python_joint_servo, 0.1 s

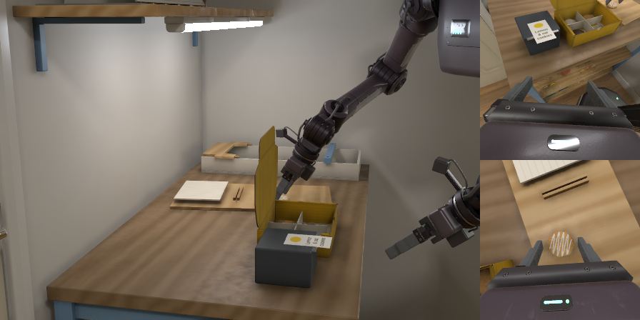R joints -15 44 -18 104 -10 -65 -90, 419 -369 36, 35 -36 -87, -71 -70 0, 70. L joints 13 65 -46 98 -32 12 -147, 445 205 98, 32 -68 -65, -91 -41 -2, 110. Torso joints 905. Base. Camera 1147 1045 509, -38 -89 -23, -92 40 0
right.servo_j([-0.264, 0.764, -0.310, 1.817, -0.170, -1.139, -1.566])
right.gripper.move(0.070)
left.servo_j([0.220, 1.136, -0.800, 1.713, -0.564, 0.210, -2.568])
left.gripper.move(0.110)
torso.move(0.905)
base.move(0.000, 0.000, 0.000)

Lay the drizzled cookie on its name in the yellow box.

right.servo_j([-0.245, 0.764, -0.336, 1.787, -0.155, -1.124, -1.568])
left.servo_j([0.219, 1.137, -0.799, 1.713, -0.563, 0.211, -2.568])
